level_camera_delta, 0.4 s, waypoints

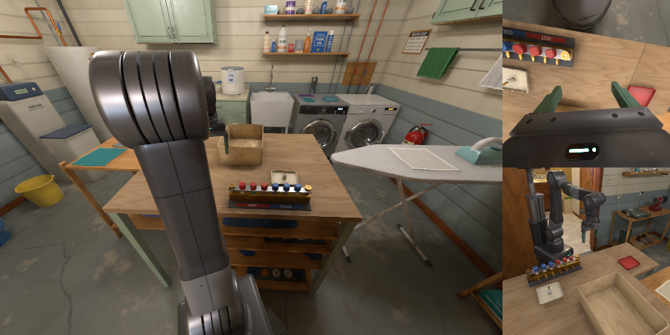R -150 332 568, 0 100 0, -98 0 -19, 95. Base. Camera 1415, 0 58 81, 100 0 0

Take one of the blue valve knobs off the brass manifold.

R596500488500548499446 B500500500
